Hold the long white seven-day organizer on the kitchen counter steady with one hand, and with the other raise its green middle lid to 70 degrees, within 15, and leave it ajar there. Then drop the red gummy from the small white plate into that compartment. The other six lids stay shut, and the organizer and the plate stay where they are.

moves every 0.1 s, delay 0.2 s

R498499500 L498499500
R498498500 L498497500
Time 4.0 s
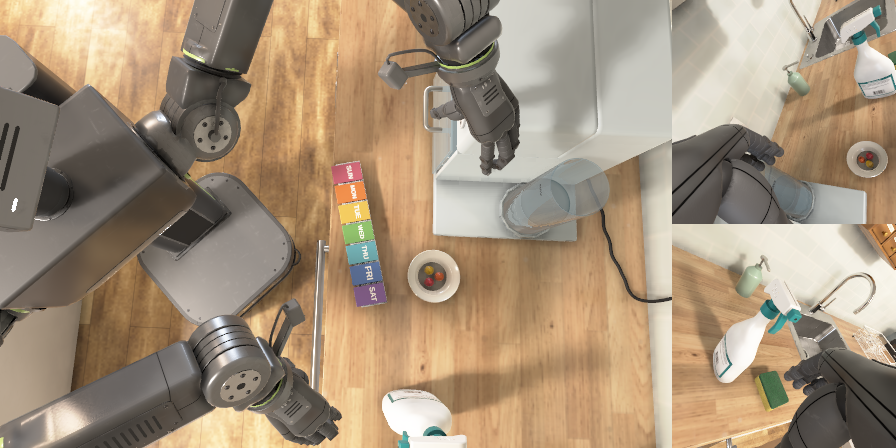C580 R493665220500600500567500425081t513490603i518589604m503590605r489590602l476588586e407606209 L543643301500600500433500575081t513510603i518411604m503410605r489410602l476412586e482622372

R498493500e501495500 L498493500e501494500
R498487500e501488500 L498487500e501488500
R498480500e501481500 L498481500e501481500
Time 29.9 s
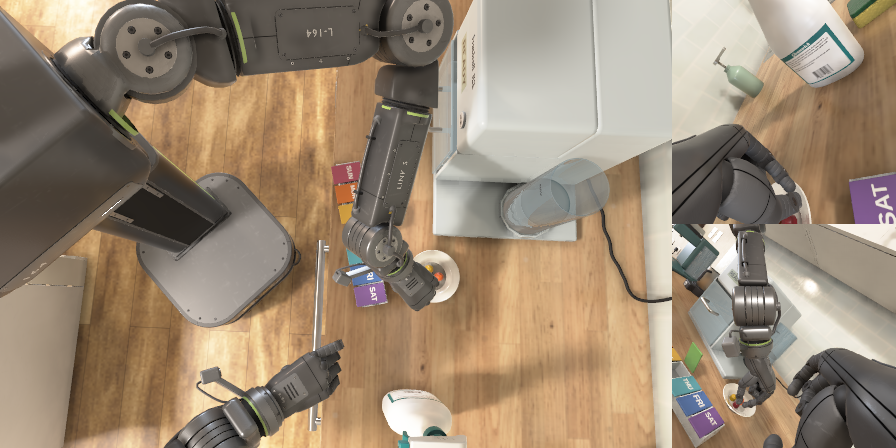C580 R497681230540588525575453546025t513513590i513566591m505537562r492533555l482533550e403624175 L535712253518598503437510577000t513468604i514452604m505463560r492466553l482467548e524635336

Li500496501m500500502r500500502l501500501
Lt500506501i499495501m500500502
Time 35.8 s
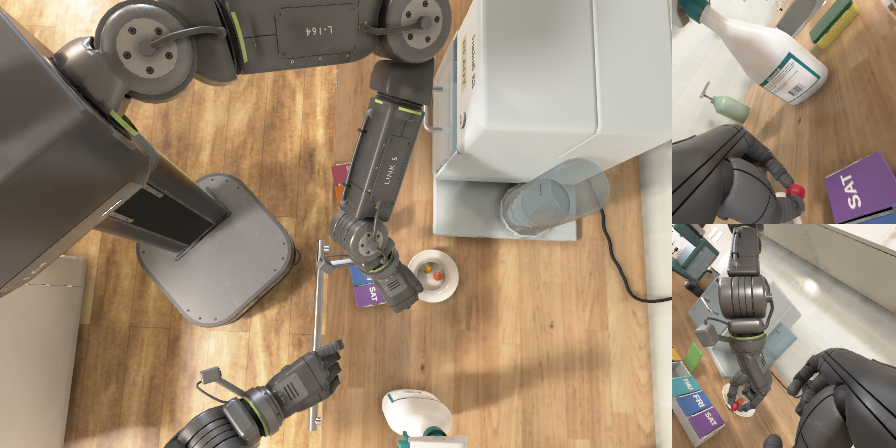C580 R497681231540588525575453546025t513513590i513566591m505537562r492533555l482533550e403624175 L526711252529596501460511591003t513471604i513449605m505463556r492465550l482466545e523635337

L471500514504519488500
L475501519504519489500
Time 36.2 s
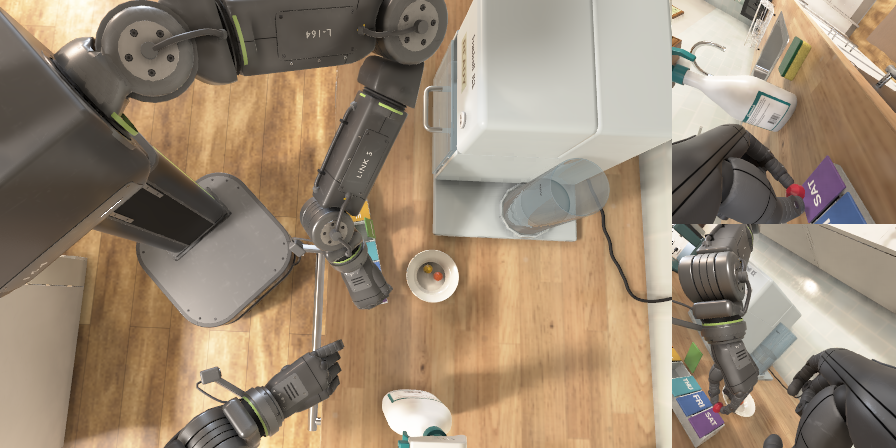C580 R497681231540588525575453546025t513513590i513566591m505537562r492533555l482533550e403624175 L516711256543590497483512598003t513471604i513449605m505463556r492465550l482466545e522636340

L487504532503519488500e492490524
L491504534503519488500
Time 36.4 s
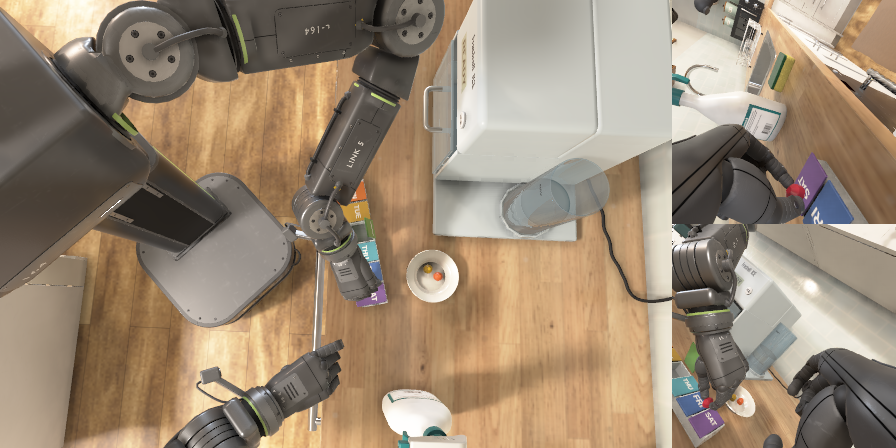C580 R497681231540588525575453546025t513513590i513566591m505537562r492533555l482533550e403624175 L514711260547588494492511599003t513471604i513449605m505463556r492465550l482466545e521635344

L494505535504518488500
L497505535504518489500
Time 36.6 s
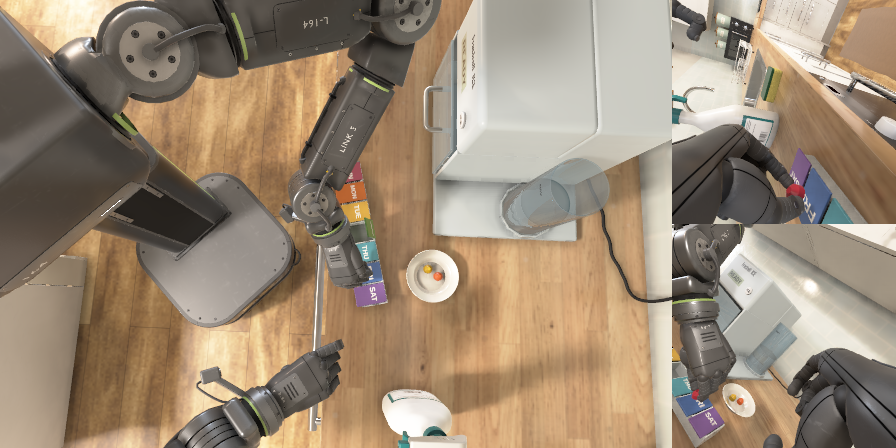C580 R497681231540588525575453546025t513513590i513566591m505537562r492533555l482533550e403624175 L512712265553584490505509599003t513471604i513449605m505463556r492465550l482466545e519633349

L499506533504517489500
L501507529503515491500
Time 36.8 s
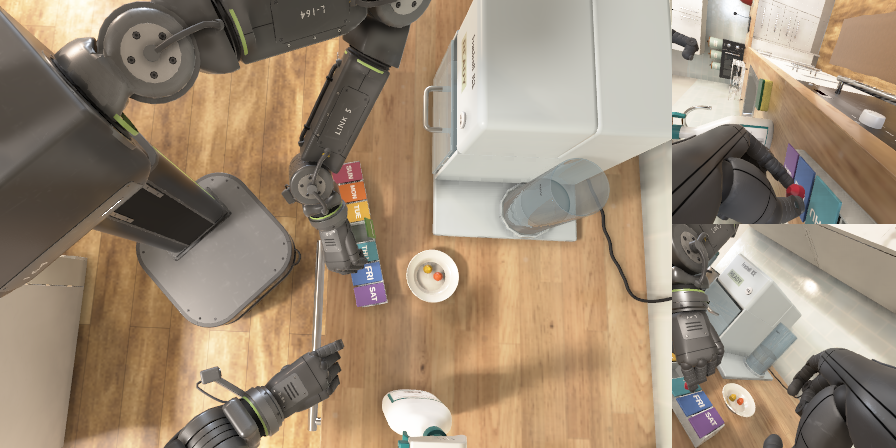C580 R497681231540588525575453546025t513513590i513566591m505537562r492533555l482533550e403624175 L511713272558580484519506598003t513471604i513449605m505463556r492465550l482466545e517631354

L502506524502511493500
L503505516501507496500
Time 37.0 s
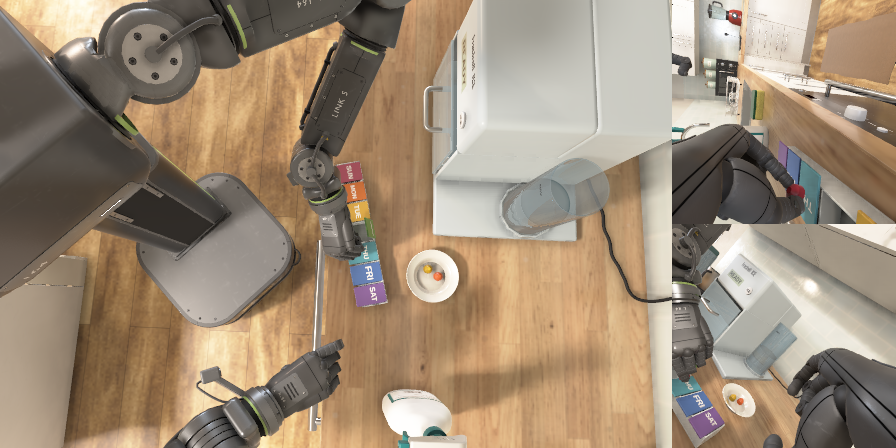C580 R497681231540588525575453546025t513513590i513566591m505537562r492533555l482533550e403624175 L512714278561576480529502596003t513471604i513449605m505463556r492465550l482466545e515628358

L502503510501504498500
hold
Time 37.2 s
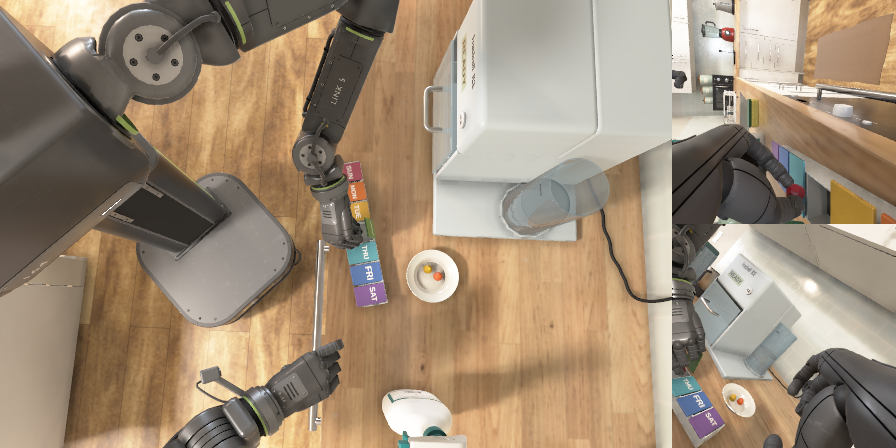C580 R497681231540588525575453546025t513513590i513566591m505537562r492533555l482533550e403624175 L512715280562575478533501594003t513471604i513449605m505463556r492465550l482466545e514627360

hold
L499500501
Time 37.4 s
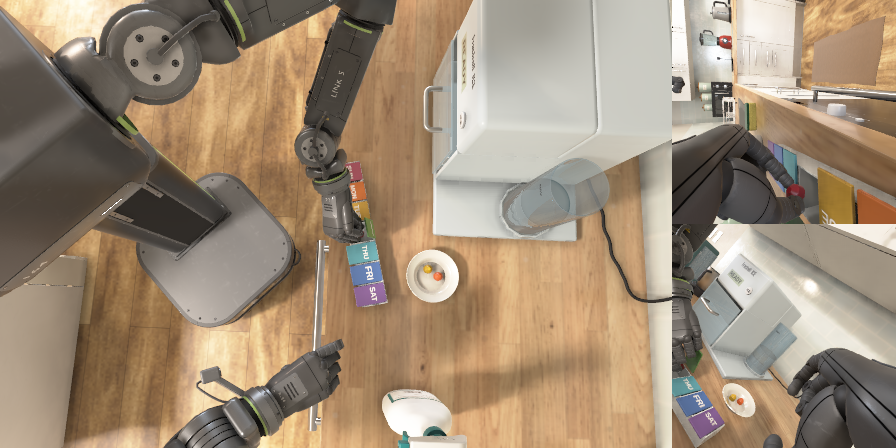C580 R497681231540588525575453546025t513513590i513566591m505537562r492533555l482533550e403624175 L513715282562574476535500594003t513471604i513449605m505463556r492465550l482466545e513627361

hold
hold
Lt500496499i500504499
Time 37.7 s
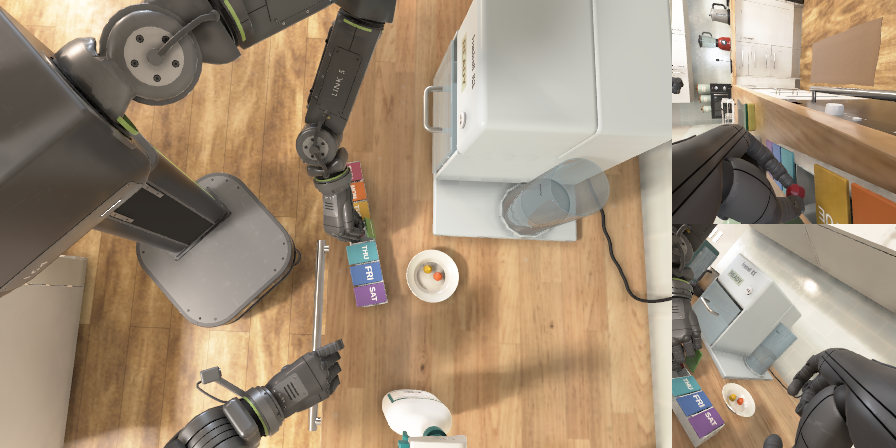C580 R497681231540588525575453546025t513513590i513566591m505537562r492533555l482533550e403624175 L513715282562575477535500594003t513471604i513449605m505463556r492465550l482466545e513627361

Lt500499500i500501500
Lt500501500i500499500
Lt500501500i500499500
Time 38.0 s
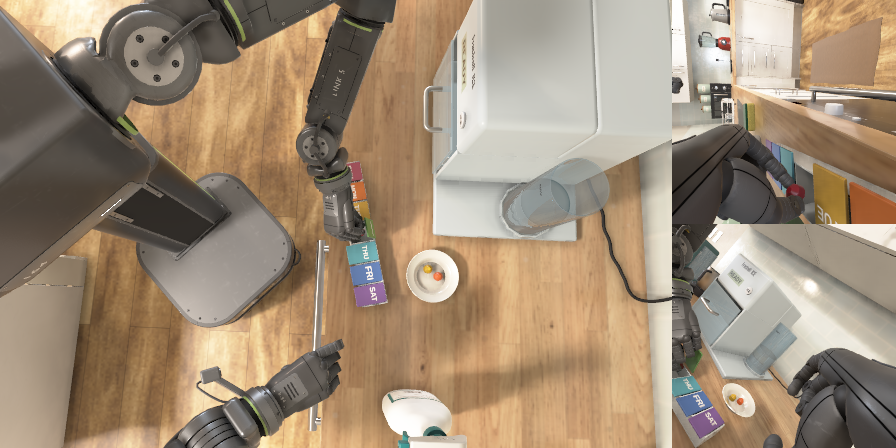C580 R497681231540588525575453546025t513513590i513566591m505537562r492533555l482533550e403624175 L513715282562575477535500594003t513471604i513449605m505463556r492465550l482466545e513627361

Lt500502500i500498500
Lt500503500i500497500
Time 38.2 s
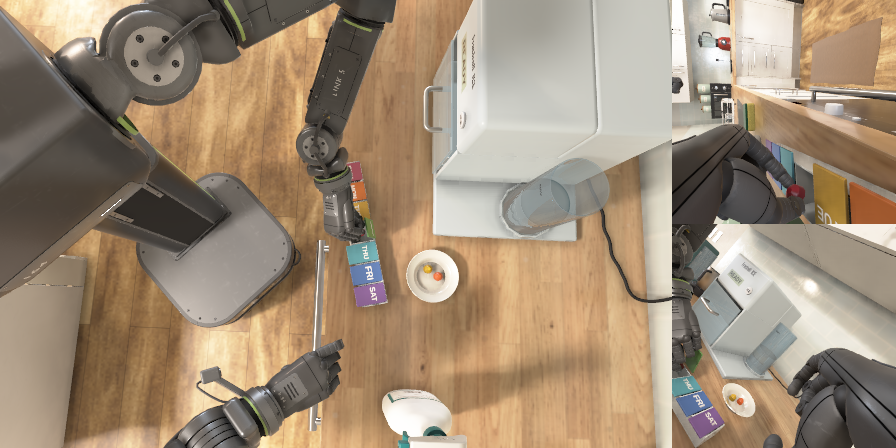C580 R497681231540588525575453546025t513513590i513566591m505537562r492533555l482533550e403624175 L513716282562575477535500594004t513472605i513448605m505463556r492465550l482466545e513627361

Lt500506500i500494500m500500501r500500501l500500501
Lt500506500i500496500m500501503r500500502l500501502
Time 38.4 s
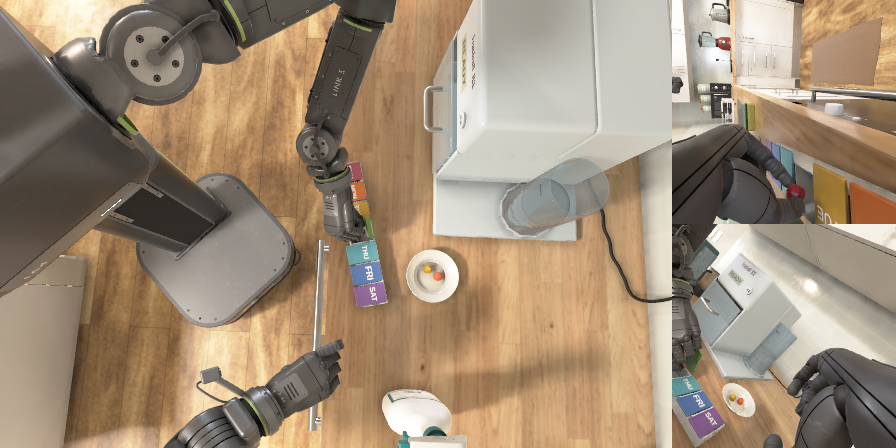C580 R497681231540588525575453546025t513513590i513566591m505537562r492533555l482533550e403624175 L513715282562575477535500594006t513474605i513446605m505463556r492465550l482466545e513627361

Lr499500503
Lm500501503l500501502
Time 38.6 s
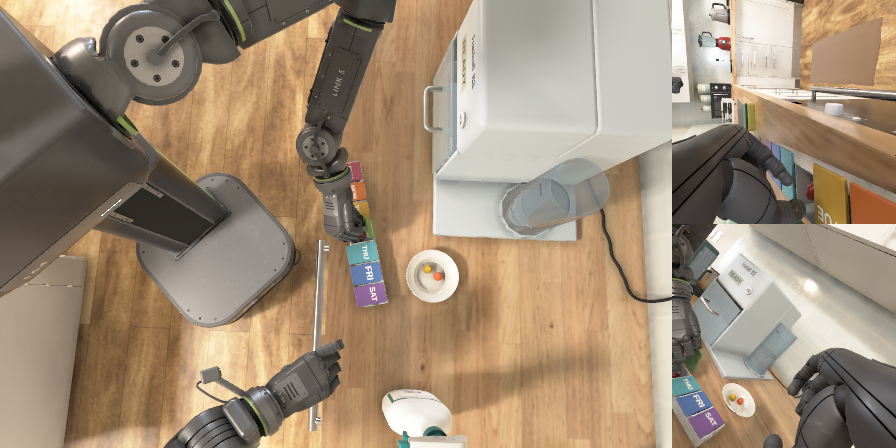C580 R497681231540588525575453546025t513513590i513566591m505537562r492533555l482533550e403624175 L513715282562575477535500594012t513477605i513443605m505463557r492465551l482466546e513627361

Lm500500503
Lm500500502r500500502l500500501
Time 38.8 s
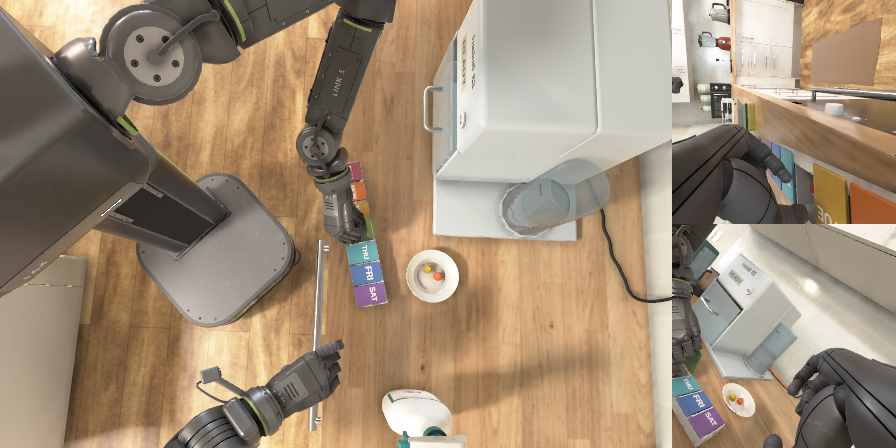C580 R497681231540588525575453546025t513513590i513566591m505537562r492533555l482533550e403624175 L513715282562575477535500594013t513479605i513442605m505464558r492465552l482467547e513627361

Lm500500502l500500502
hold
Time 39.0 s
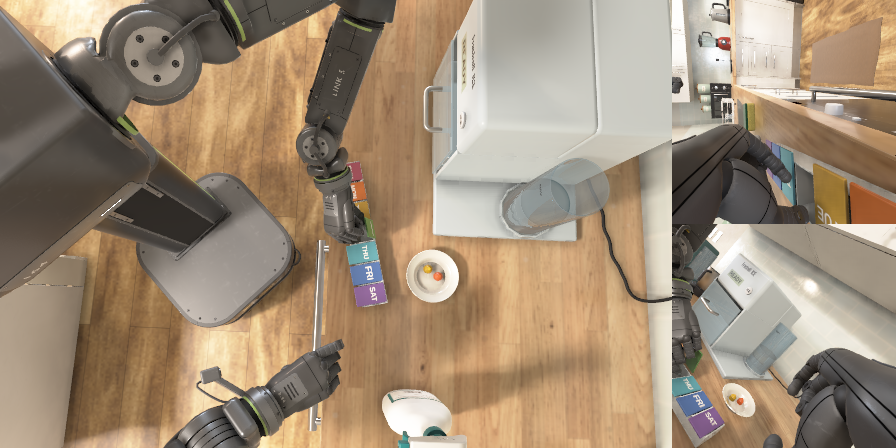C580 R497681231540588525575453546025t513513590i513566591m505537562r492533555l482533550e403624175 L513715282562575477535500594013t513479605i513442605m505464560r491465553l482467548e513627361

L498498500m500499501r500501501
L497496500m500499501
L496492499500500499500m500499501
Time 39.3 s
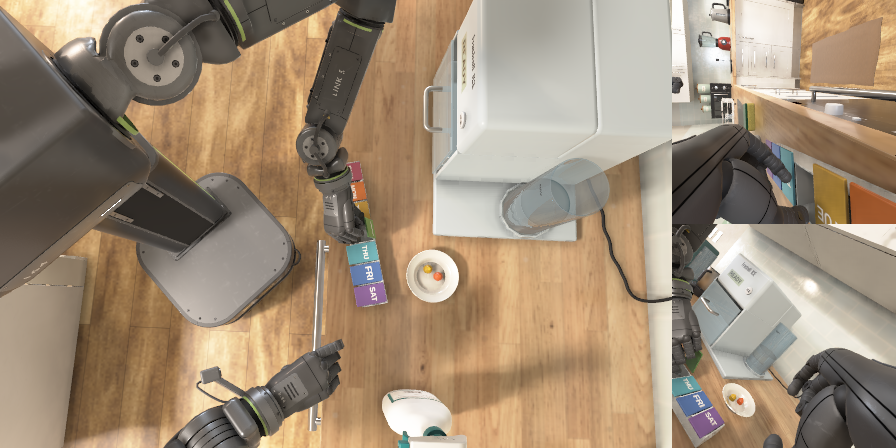C580 R497681231540588525575453546025t513513590i513566591m505537562r492533555l482533550e403624175 L513715282562575477535500594014t513479605i513442605m505464561r491465555l482467550e513627361

L493485495499500497500
L491478490498500495500
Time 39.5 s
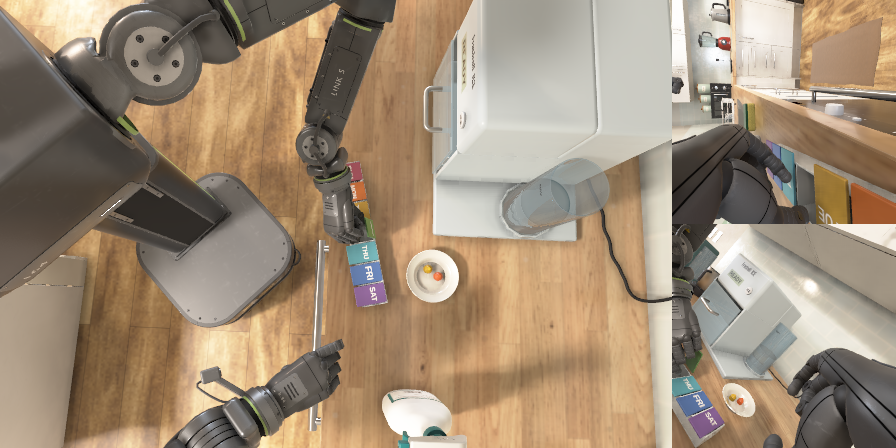C580 R497681231540588525575453546025t513513590i513566591m505537562r492533555l482533550e403624175 L513715282562575477535500594014t513479605i513442605m505464562r491466555l482467550e513626361

L489471481497500492500
L488467473496500489500
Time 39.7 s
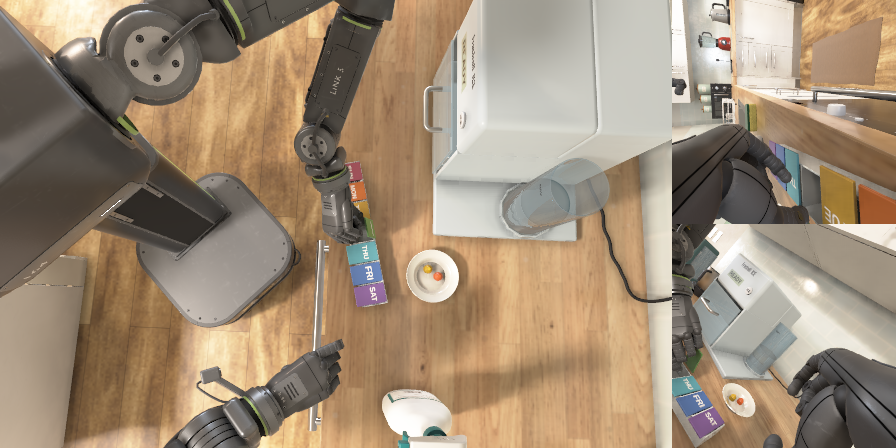C580 R497681231540588525575453546025t513513590i513566591m505537562r492533555l482533550e403624175 L511711281564573476535500594014t513479605i513442605m505463562r491466555l482467550e513626362

L488465468495500486500
L489467469495500485500
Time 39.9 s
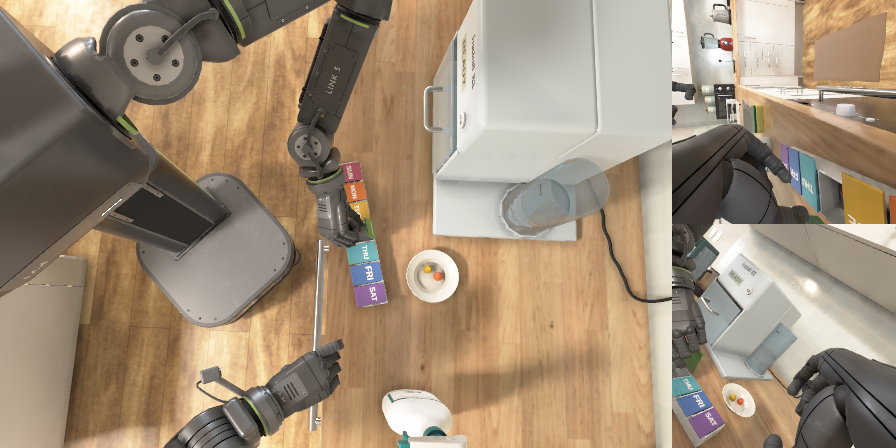C580 R497681231540588525575453546025t513513590i513566591m505537562r492533555l482533550e403624175 L510707278567570475535500594014t513479605i513442605m505463562r491466555l482467550e513626361

L491473474496500488500
L493481482497500491500
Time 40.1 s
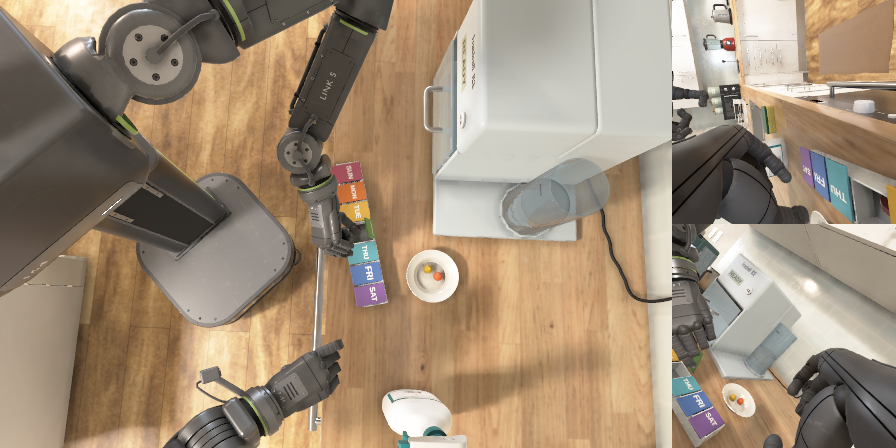C580 R497681231540588525575453546025t513513590i513566591m505537562r492533555l482533550e403624175 L508699271574561473535500594014t513479605i513442605m505463562r491466555l482467550e515629358

L495489490498500495500
hold
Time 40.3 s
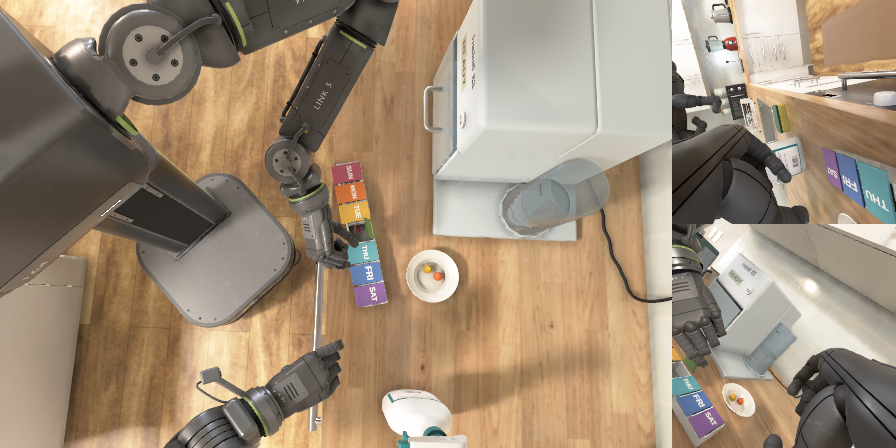C580 R497681230540588525575453546025t513513590i513566591m505537562r492533555l482533550e403624175 L507696268577557472535499594014t513479605i513442605m505463562r491466555l482467550e516630355

hold
hold
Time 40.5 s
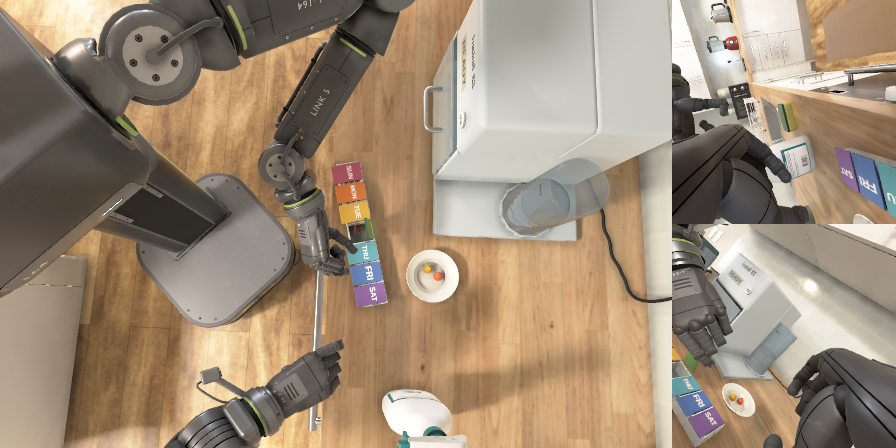C580 R497681231540588525575453546025t513513590i513566591m505537562r492533555l482533550e403624175 L507694266579555471535499594014t513479605i513442605m505463562r491466555l482467550e517631354

hold
hold
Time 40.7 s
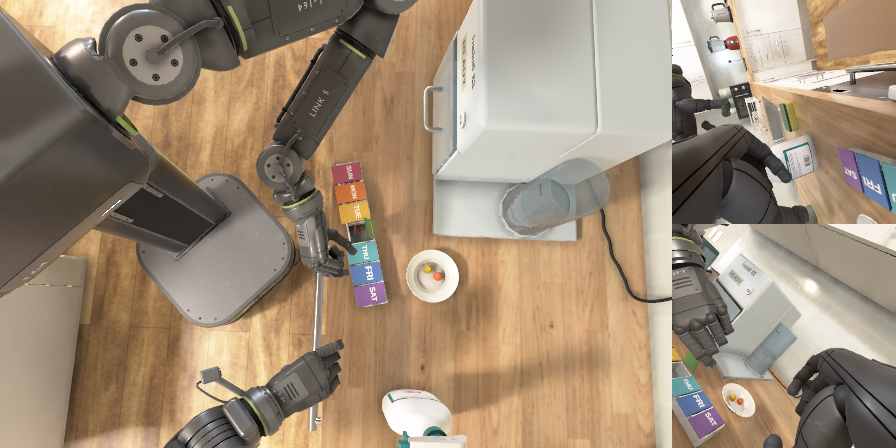C580 R497681231540588525575453546025t513513590i513566591m505537562r492533555l482533550e403624175 L507694266579555471535500594014t513479605i513442605m505463562r491466555l482467550e517631354

hold
hold
